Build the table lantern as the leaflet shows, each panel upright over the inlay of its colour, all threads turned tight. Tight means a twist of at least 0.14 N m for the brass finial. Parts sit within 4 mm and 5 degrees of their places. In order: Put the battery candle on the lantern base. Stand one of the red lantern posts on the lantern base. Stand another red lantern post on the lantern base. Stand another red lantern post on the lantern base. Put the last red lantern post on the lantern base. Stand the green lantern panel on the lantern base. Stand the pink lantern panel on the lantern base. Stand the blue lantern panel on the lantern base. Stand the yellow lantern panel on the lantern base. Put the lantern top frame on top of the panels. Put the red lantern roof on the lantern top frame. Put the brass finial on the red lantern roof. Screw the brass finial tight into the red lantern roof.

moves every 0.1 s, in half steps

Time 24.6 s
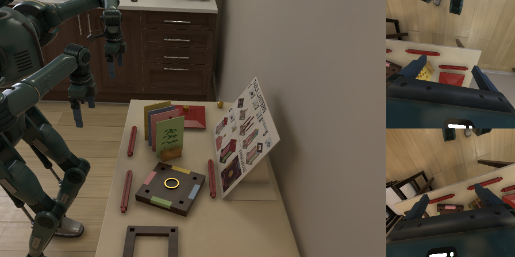C535 R419667498500600500510500600110e384623433 L430665579499600501510500600110e411610651

hold
B504499495
B514497483
B527494467
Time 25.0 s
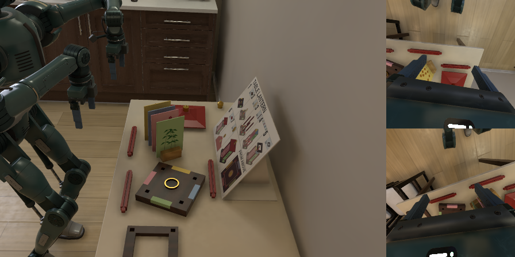C535 R420666495501600500513500599110e384623431 L434664575500600500513500599110e415610649

B540491452
B549488441
B554486434
B556486431
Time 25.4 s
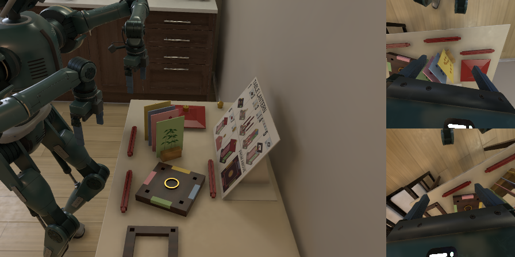C535 R430667471500600500531500595110e382623417 L458665547500600501530500595110e448610626

B555486432
B550488439
B541490450
B529493463
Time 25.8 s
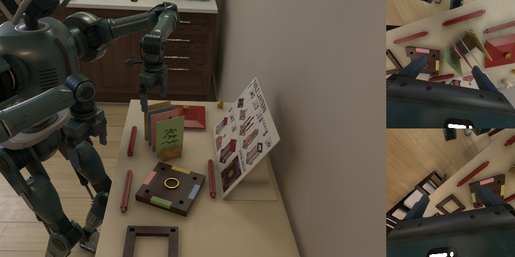C535 R434667447500600500547500588110e377623402 L475665518499600501546499589110e481610594

B516496479
hold
hold
hold
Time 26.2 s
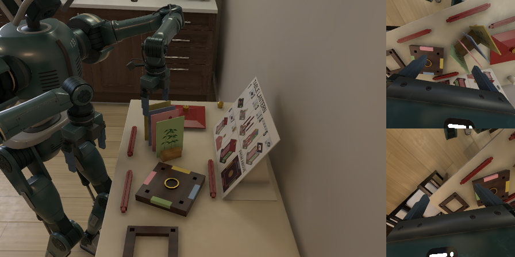C535 R433667445500600500549500587110e375623399 L476665514500600501548499588110e486610588

hold
hold
hold
hold
L513500513501496498460
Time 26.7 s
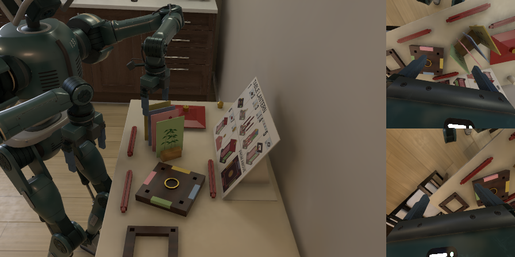C535 R433667445500600500549500587110e375623399 L476665514500600501548500588110e486610588

L529502528503490497500
L548504552503482493500
L563506569506476489500
L572510576506472487500
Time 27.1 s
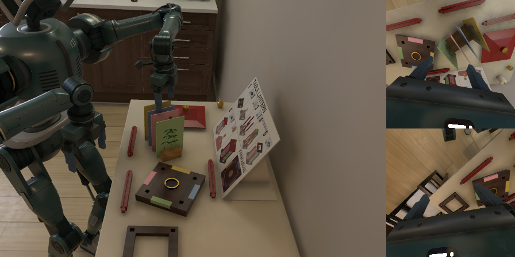C535 R433667445500600500549500587110e375623399 L485665524504600504537495593078e484611597

L575514579506472487500
L574518577504474488500e478510556
L572522576504474488500
L574524577504472485500
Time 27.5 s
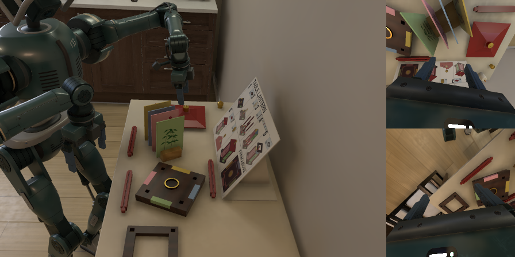C535 R433667445500600500549500587110e375623399 L501669540512599509517489598070e480614609

L572526576504474485500
L572528576503474487500
L571528575503474487500
L571530575503474484500
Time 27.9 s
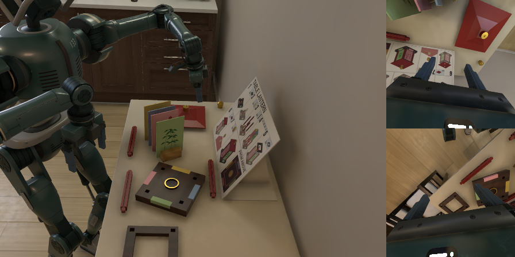C535 R433667445500600500549500587110e375623399 L517675557520597514496487599070e476619618

L571530575503474484500
L568530575501476486500e484510523
L568530575500476484500e486504517
L568532575500476484500e489508514
